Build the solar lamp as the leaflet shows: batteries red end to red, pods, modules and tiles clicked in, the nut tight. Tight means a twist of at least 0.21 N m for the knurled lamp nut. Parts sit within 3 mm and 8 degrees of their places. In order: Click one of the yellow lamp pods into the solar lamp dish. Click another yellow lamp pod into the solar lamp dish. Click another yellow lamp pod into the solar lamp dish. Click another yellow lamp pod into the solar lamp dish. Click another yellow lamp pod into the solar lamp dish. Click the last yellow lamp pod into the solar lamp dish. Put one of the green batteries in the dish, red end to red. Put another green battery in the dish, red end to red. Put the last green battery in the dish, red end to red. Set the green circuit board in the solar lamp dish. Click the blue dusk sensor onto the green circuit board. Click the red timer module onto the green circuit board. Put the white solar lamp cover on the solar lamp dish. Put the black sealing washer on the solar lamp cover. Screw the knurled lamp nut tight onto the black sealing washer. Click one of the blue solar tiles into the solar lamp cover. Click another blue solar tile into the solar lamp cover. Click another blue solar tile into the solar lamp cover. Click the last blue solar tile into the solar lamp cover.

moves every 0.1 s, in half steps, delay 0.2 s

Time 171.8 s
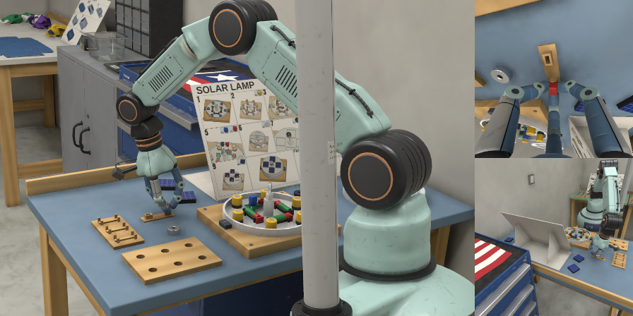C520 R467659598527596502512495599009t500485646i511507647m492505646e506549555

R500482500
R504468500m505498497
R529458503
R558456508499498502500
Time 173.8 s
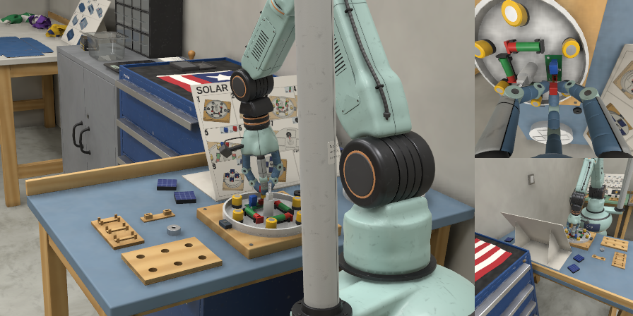C520 R523647601517599501500499600009t500485646i511507647m491505646e539521550

R498506499504498500500
R497512498507496500500t499505498i491493494
R498512499
R499508502502500501500
hold
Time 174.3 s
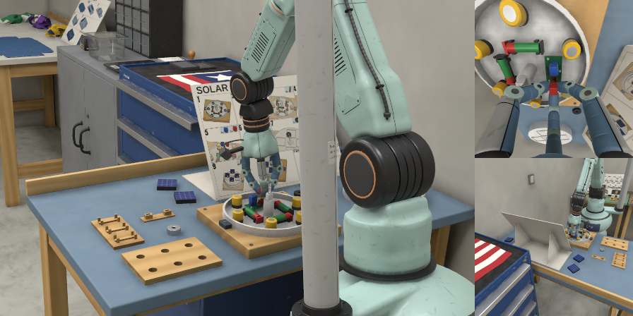C520 R523648601517599504498497600009t500485646i511507647m491505646e539521549

hold
hold
R500502500
R501502498
R501502498
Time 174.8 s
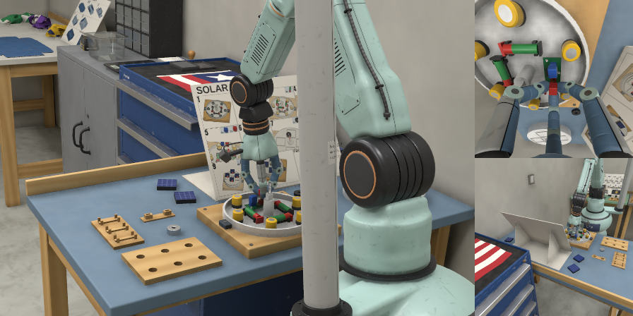C520 R522649601516599504498496600009t500485646i510507647m491505646e539521550

R500504500
R500506500
R500504500
R500504500
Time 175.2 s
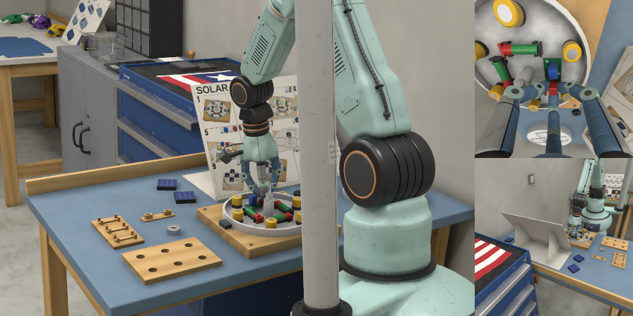C520 R523650601516599504498496600009t500485646i510507646m491505646e538521550

Rt499506497i491491494m506498497
Rt499507497i490491493m508497497
R500500500t499508497i489490493m509497496
Rt499508496i489490492m508497496
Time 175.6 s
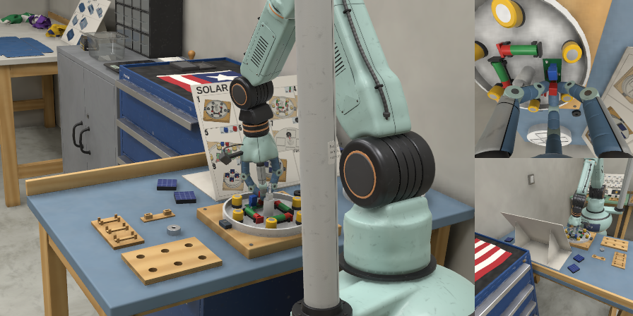C520 R523650601516599504498496600009t500485646i510507646m491505646e538522550

Rt499508496
Rt499508496
hold
hold
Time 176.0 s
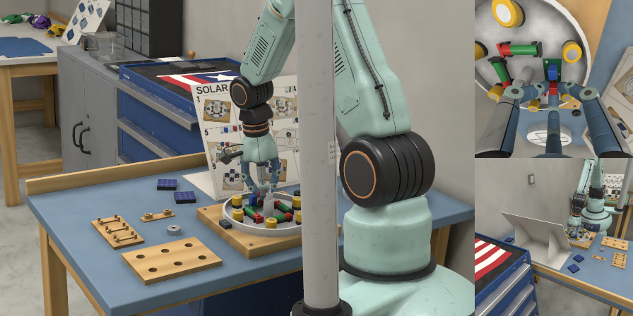C520 R523650601516599504498496600008t500485646i510507646m492504646e538521550

R500506500500498500500t499507497i490491493m506498497
R500510500t499508496i489490492m508498496
R499512497t499509496i488489492m509497496
R501512498t499510496i487489491m511496495
R500510500t499511495i485487490m512495494
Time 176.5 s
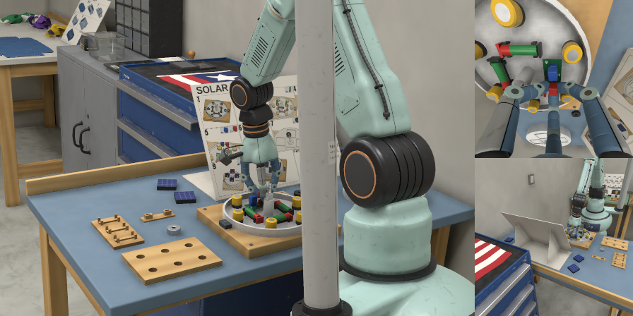C520 R523651601516599505497496600008t500485646i510507646m492504646e538522550

Rt499512495i484487489m513495493
Rt499512494
Rt499512494i485487489
R500510500t499512494
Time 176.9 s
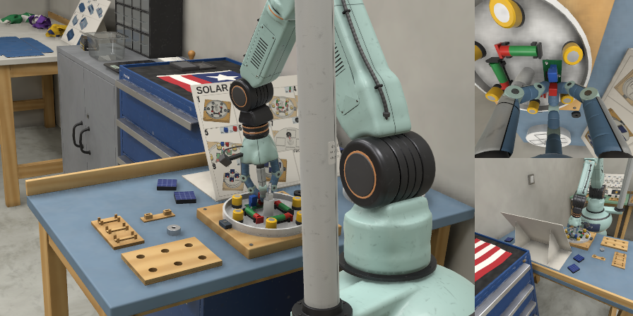C520 R522651601516599505497496600008t500485646i509507646m492504646e538522551

R500514500t499511495
R500518500t499511495i485486489
R500516500t499511495
R500516500t499511495
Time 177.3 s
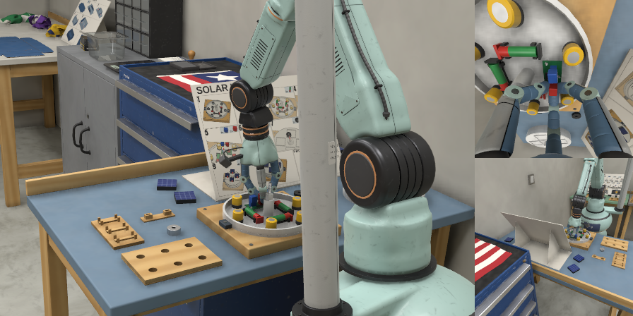C520 R522652601516599505497496600007t500486645i509507646m492504645e538522551

Rt498511495
Ri485490491m514492491
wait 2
R500508500t500506498i492495496m507496496
R500502500500500500500t500499500i500499500m501500500
R500502500t500498500i502501500m498501500
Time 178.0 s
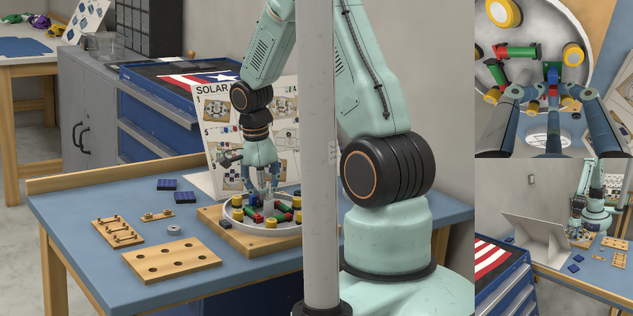C520 R522653601516599505497496600007t500486645i509507645m492504645e537523552

R500500500t500496500i503502500m497502500
R500486500t500494500i506503500m492505500
R500466504t500497500i504501500m495504500
R501442514t500487501i513506501m486509501
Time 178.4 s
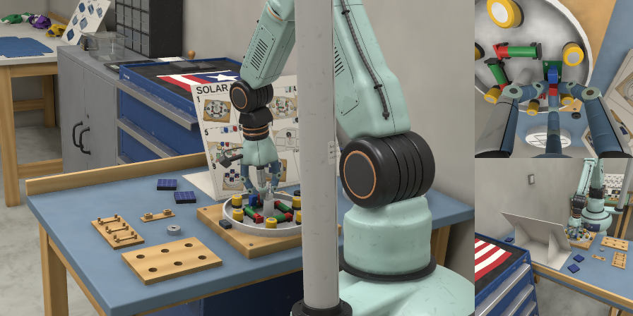C520 R522652601516599504497496600013t500483646i512509646m490505645e538522551

R507430525t500490501i512506501m488508501
R529432538m489506501
R555446548t500497500
R578474549
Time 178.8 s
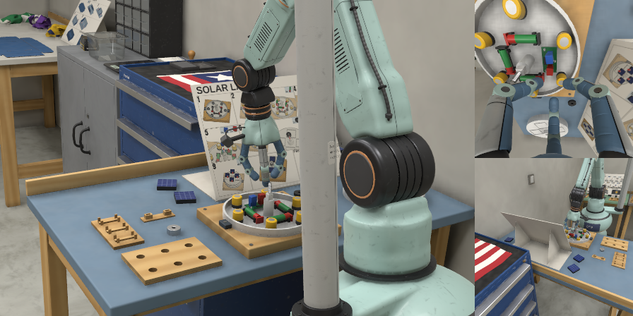C520 R524639604516599505497496600039t500471647i523514647m477513646e541518546

R593500547500496500500i501500500
R598516542497486501500
R598520542496476502500
R592520541495468504500
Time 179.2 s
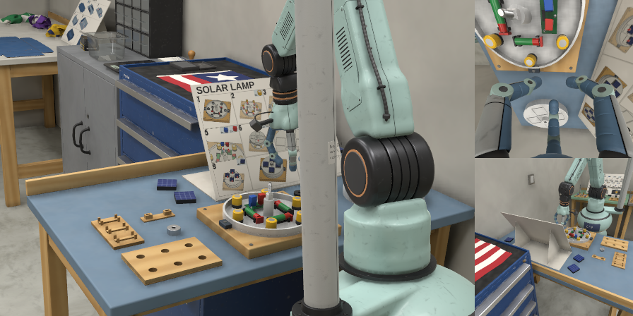C520 R542635615515599504495496600045t500469647i526516647m473515647e548517548

R588518539495464504500
R581518535495464504500
R578516533495464504500
R576516532495462504500
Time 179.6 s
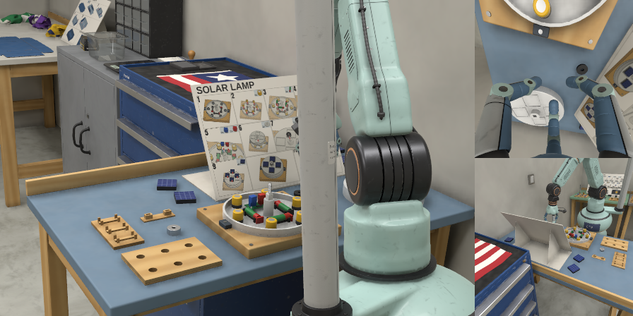C520 R561639623511599503471500596045t500469647i526516647m473515647e555520555

R574516531497462505500
R576516532497464505500
R578516533497464505500
R578516533497466505500
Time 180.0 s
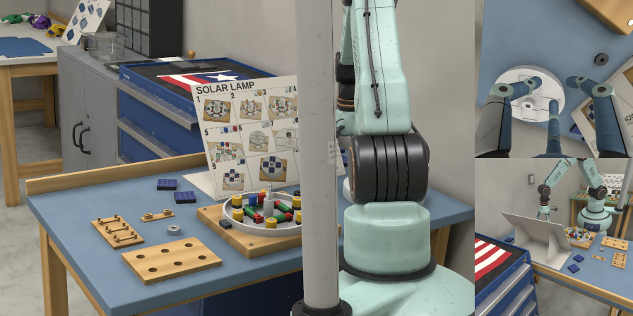C520 R578642630506600502446501584045t500469647i526516647m473515647e563525562

R575516534497468505500
R568514530500474504500
R558512524501482503500
R541508517500488500500
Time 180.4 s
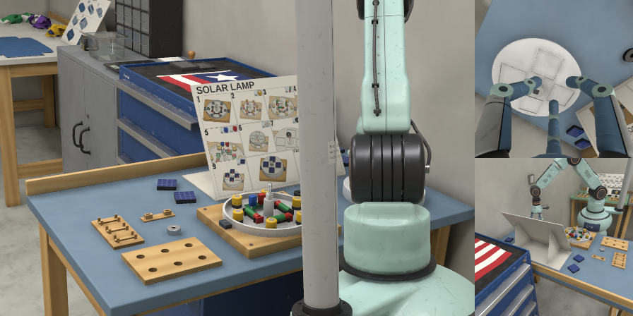C520 R594646638501600500427501568045t500469647i526516647m473515647e572532570

R526504510500492500500
R512502507
hold
R500500500
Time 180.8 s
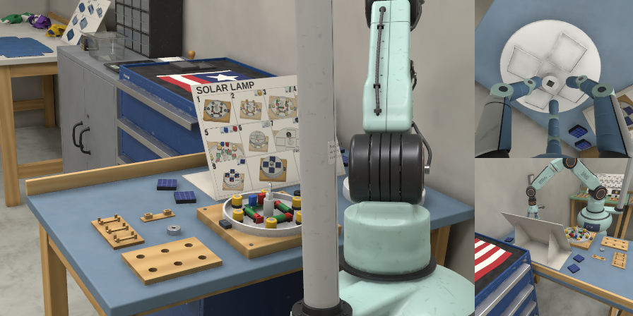C520 R602647641500600500421500562045t500469647i526516647m473515647e578536574

hold
R500502500
R504508500
R506516501
R506522501
R503526502
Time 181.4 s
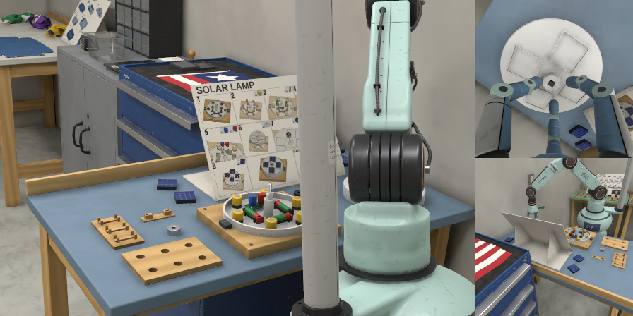C520 R603648641500600500421500562045t500469647i526516647m473515647e579537574

R500522500
R500518500
R500514500
R500510500
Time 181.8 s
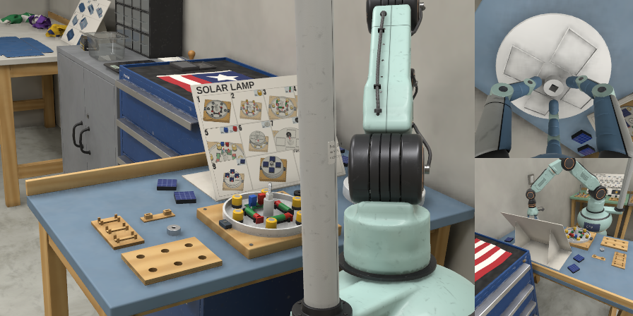C520 R604653641500600500421500562045t500469647i526516647m473515647e579539576

hold
hold
Rt500505500i495497500m505498500
hold
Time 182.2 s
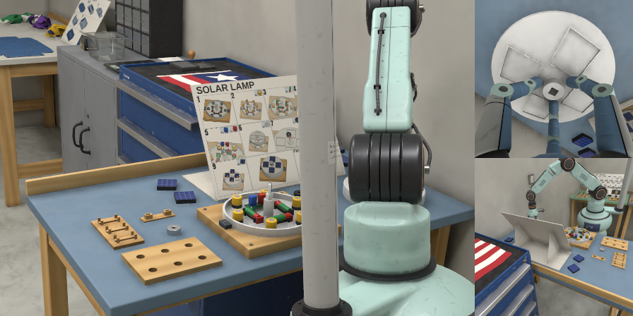C520 R603655641500600500421500562045t500470646i526516647m473515647e580540577

Rt500505500i495497500m505498500
Rt500505500i495497500m505497500
Rt500505500i495497500m504497500
Rt500499500i495497500m504497500
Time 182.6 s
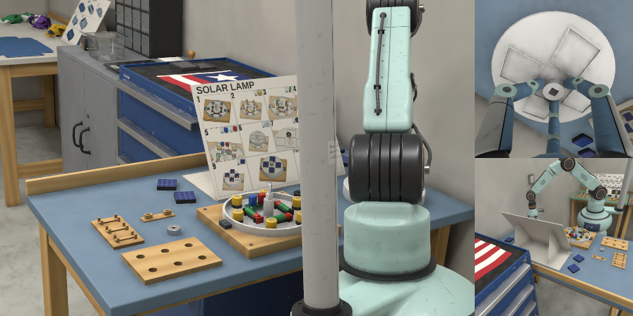C520 R604655641500600500421500562035t500475647i522513647m478513647e580540577

Rt500499500i500499499m502499500
Rt500507498i492495496m507496497
Rt500514495i486492492m513493493
Rt500517493i481489490m518490490
R500498500
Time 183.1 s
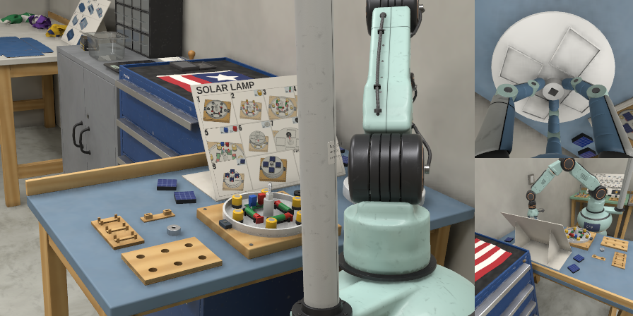C520 R604655641500600500421500562030t500476647i520512647m481511647e580540577

R495484497t500510496i487491494m511493495
R486468492
R469456478500502500500
R451450465500506500500t500511495i486490493m512492493
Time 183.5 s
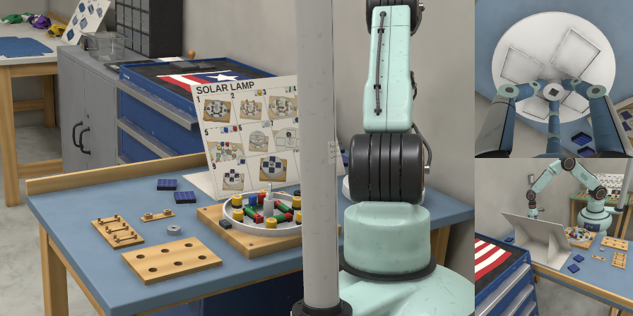C520 R603653641500600500421500562029t500477647i519512647m482511646e579540576

R434450455500508500500t500513495i485489492m514491493
R421452448500510500500t500514494i483488491m516490491
R416456445499510502500t500515493i482488490
R416458445497510501500m516490491
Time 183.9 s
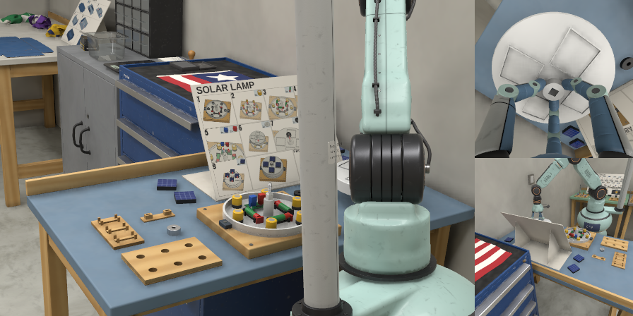C520 R591643633500600501424500565029t500477647i519511647m482511646e573530568

R417460443497512501500
R414462441499514502500
R414464441500514500500
R414466441498512499500
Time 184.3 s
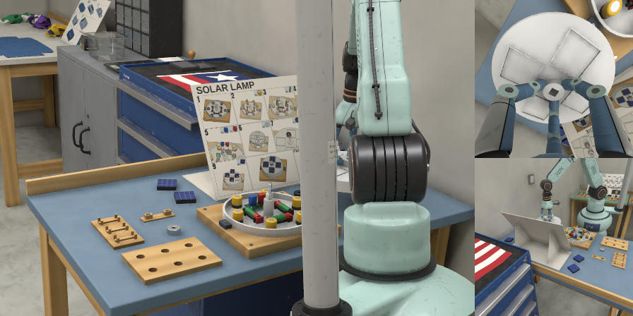C520 R573634620500600500430500571028t500477646i519512647m482511646e563519555

R413468443497512501500
R413468443499512502500
R414470441499512502500
R412474440499512502500
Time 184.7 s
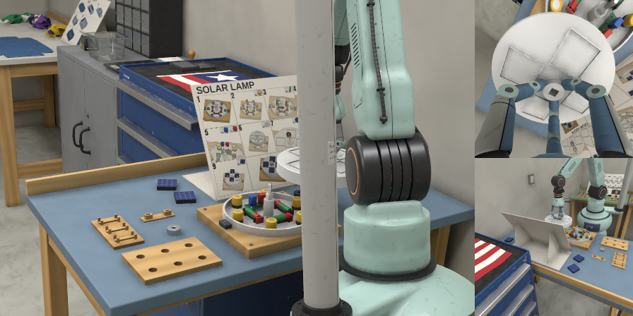C520 R554627608501600500437500578028t500477646i519512647m482511646e557512541

R415480444499510502500
R421486448499508502500
R435496456497506501500
R446506465497506501500
